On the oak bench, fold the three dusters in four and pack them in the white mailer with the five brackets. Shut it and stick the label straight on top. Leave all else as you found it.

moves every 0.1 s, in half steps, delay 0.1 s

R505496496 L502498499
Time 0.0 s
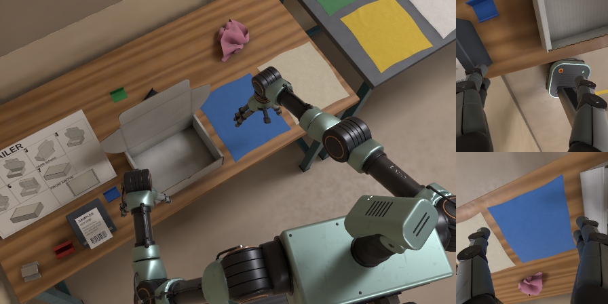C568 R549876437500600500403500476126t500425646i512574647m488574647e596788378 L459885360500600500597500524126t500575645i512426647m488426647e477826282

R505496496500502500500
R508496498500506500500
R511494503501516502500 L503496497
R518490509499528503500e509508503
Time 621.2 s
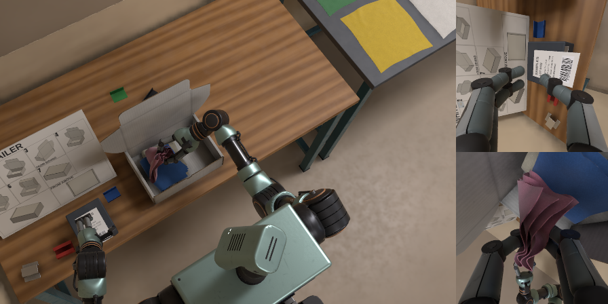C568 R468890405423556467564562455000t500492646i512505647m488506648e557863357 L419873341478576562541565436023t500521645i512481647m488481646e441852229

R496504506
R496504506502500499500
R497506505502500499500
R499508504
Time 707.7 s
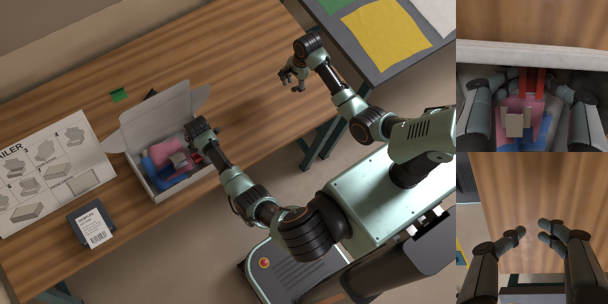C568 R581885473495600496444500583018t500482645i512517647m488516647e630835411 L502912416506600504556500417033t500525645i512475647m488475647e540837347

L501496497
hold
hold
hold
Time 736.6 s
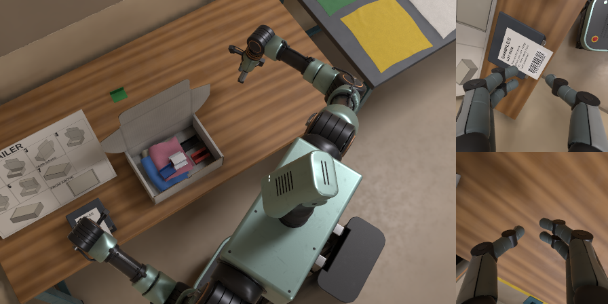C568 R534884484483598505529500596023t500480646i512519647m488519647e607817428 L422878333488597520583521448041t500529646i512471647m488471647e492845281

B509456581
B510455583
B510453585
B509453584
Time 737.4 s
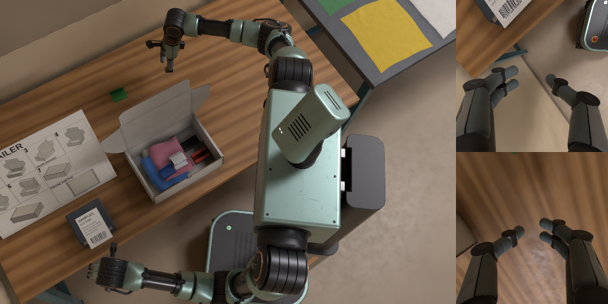C568 R462885490483598496478501598023t500480646i512519647m488519647e549817478 L437878304480597512598521495041t500529646i512471647m488471647e525845292

B507462571
B506465565
B506469556
B505473548
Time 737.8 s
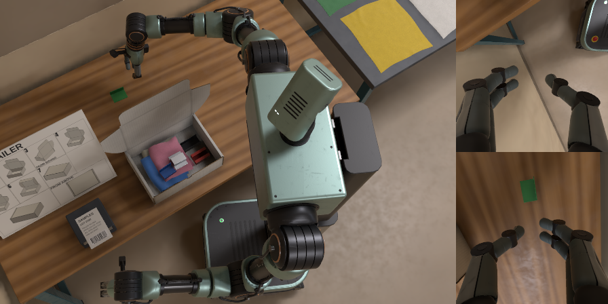C568 R438885483484598493462501592023t500480646i512519647m488519647e529817485 L446878295478597508597521512041t500529646i512471647m488471647e533845298

B504478540
B502483531
B502488521
B501493512
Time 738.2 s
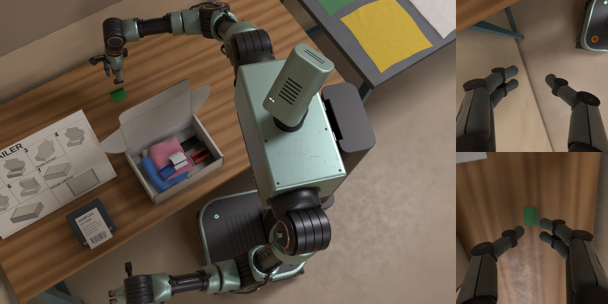C568 R423885477485598491452501588023t500480646i512519647m488519647e512817489 L451878291477597506595521522041t500529646i512471647m488471647e539845304

hold
hold
hold
hold
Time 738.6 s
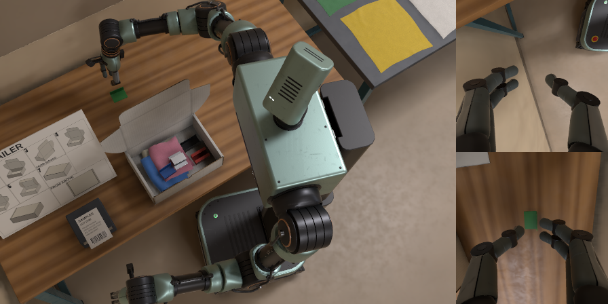C568 R422884476485598491451500587023t500480646i512519647m488519647e509817490 L452878290477597505595521523041t500529646i512471647m488471647e540845305

hold
R503502501
R503508503
R506518506
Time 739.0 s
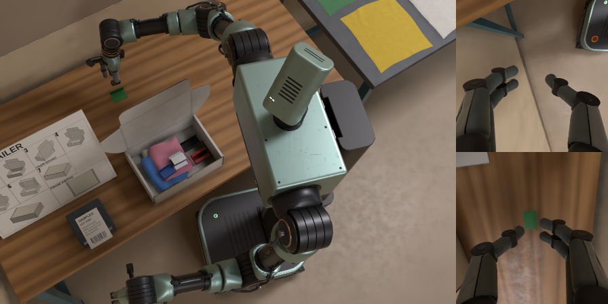C568 R422886476485598491451501587023t500480646i512519647m488519647e509817490 L452878290477597505595521523041t500529646i512471647m488471647e540845305

R507524508
R506534511
R506538513
R506542511
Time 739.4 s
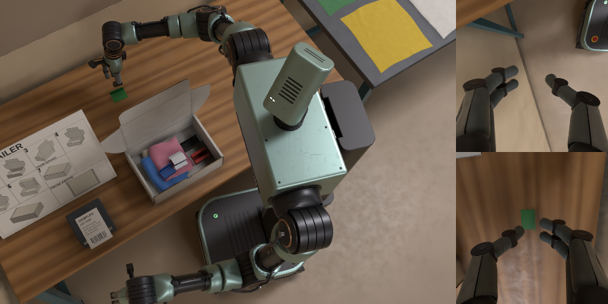C568 R422892478485598491451501587023t500480646i512519647m488519647e510819488 L452878290477597505595521523041t500529646i512471647m488471647e540845305

R504540507501502502500
R505540503
R504542501
R502542499
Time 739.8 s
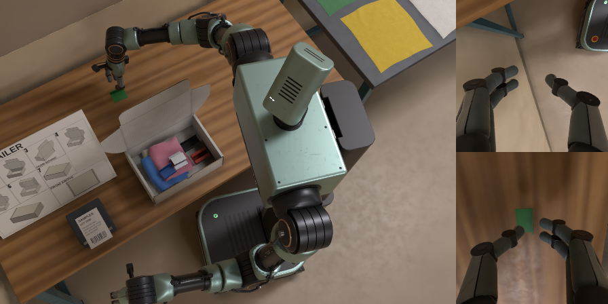C568 R423902480485598491452501588023t500480646i512519647m488519647e509824483 L452878290477597505595521523041t500529646i512471647m488471647e540845305

R502540499
R502536499
R504532499
R502522499
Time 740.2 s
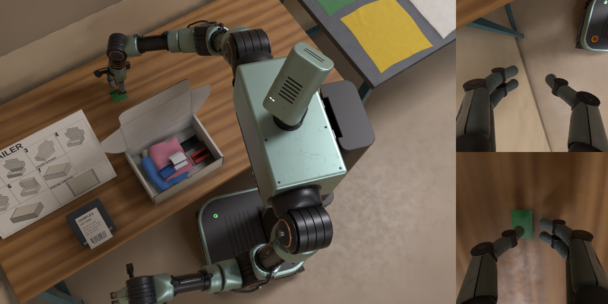C568 R423910480485598491452501588023t500480646i512519647m488519647e508828478 L452878290477597505595521523041t500529646i512471647m488471647e540845305

R502512499
R502504499
hold
hold
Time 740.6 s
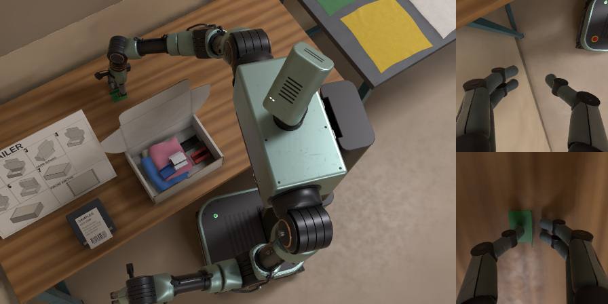C568 R423912480484598491452500588023t500480646i512519647m488519647e507828477 L452878290477597505595521523041t500529646i512471647m488471647e540845305

Rt500504500i500496500m500496500
Rt500505500i500495500m500495500
Rt500505500i500495500m500495500
Rt500505500i500495500m500495500
Rt500505500i500495500m500495500
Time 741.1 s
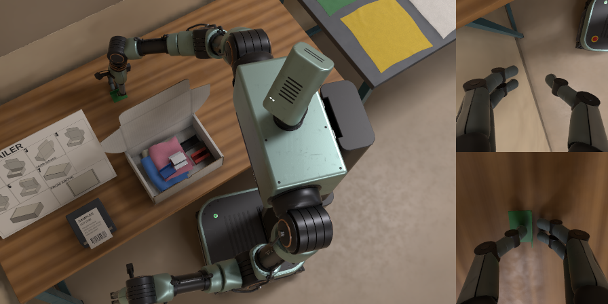C568 R423912480485598491452500588013t500485646i512515647m488515647e507828477 L452878290477597505595521523041t500529646i512471647m488471647e540845305

Rt500505500i500495500m500495500
Rt500505500i500495500m500495500
Rt500505500i500495500m500495500
Rt500505500i500495500m500494500
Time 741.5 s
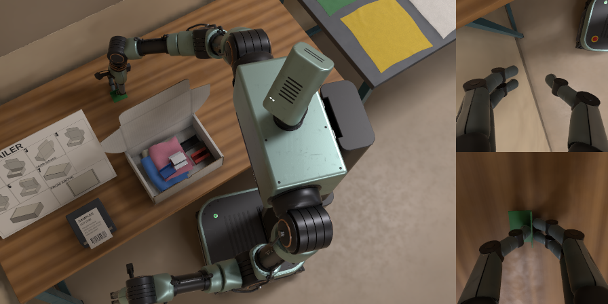C568 R423912480485598491452500588002t500490646i512509647m488509647e507828477 L452878290477597505595521523041t500529646i512471647m488471647e540845305

Rt500503499i500497499m500497499
Rt500508495i500493496m500494496
Rt500514492i500489494m500490494
Rt500514492m500490495
